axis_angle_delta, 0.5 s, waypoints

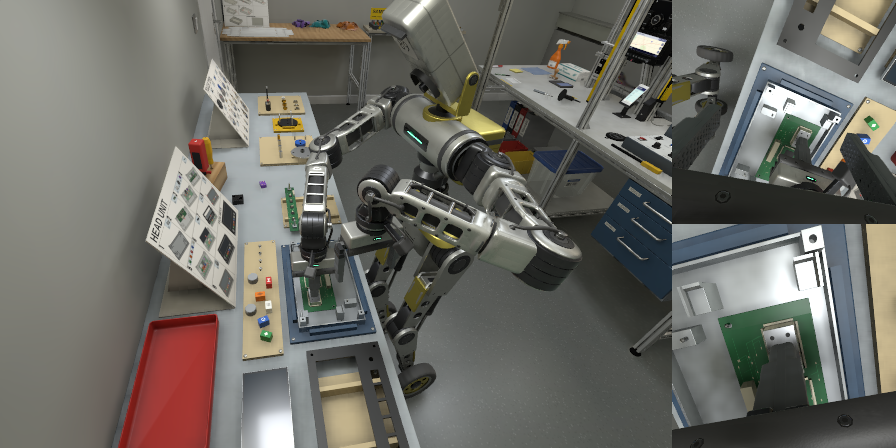R 449 164 899, 3 14 -99, 98 -19 0, 0. L 379 290 1093, 0 0 -100, 100 0 0, 110. Base. Camera 653 736 1645, -31 -70 -64, -93 37 5

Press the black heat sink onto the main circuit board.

right position: 1.0 -4.3 4.6; gripper: 5.7
left position: 0.0 0.0 0.0
base: 0.0 0.0 0.0
